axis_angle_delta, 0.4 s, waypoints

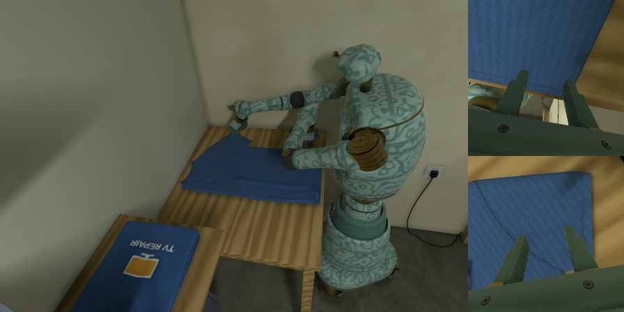R 684 -211 79, 38 -16 -91, -38 -92 0, 46. L 263 -140 62, -13 1 -99, 0 -100 -1, 45. Base. Camera 238 1051 1042, 27 -72 -64, -96 -25 -12

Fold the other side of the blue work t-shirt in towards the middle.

right position: 1.8 -6.1 -6.0; rotation: -0.04 -0.15 -0.99 7.9
left position: -1.4 -2.2 -3.7; rotation: -0.03 -1.00 0.02 1.8
base: 0.0 0.0 0.0
